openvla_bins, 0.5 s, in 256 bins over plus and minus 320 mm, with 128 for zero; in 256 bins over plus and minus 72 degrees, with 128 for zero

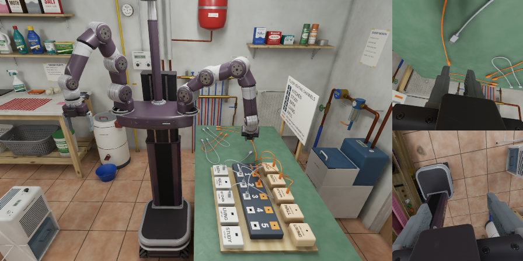R -557 -12 1054, -1 88 48, -100 -1 -1, 94. L 322 49 1317, 17 46 87, -97 -8 23, 27. Base. Camera 823, 1 -88 -48

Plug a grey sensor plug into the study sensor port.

128 128 128 128 128 128 255 132 155 148 150 144 134 81 128 128 128
